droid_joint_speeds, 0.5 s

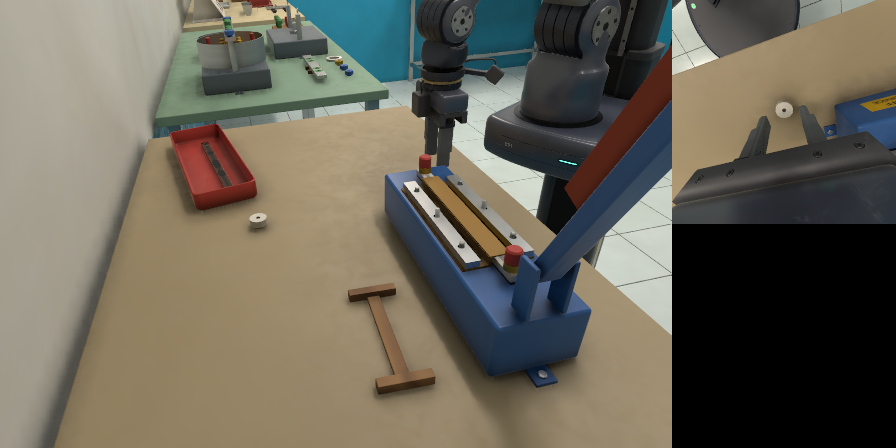R joints 13 27 119 0 34 -164, 356 -69 50, 0 0 -100, 49 87 0, 44. Torso joints 496. Base. Camera 983 391 399, -54 -65 -54, -74 67 -5

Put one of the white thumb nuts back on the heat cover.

[0.00, 0.08, 0.01, 0.00, -0.09, 0.00, 0.60, 0.000, 0.000, 0.000, 0.000]
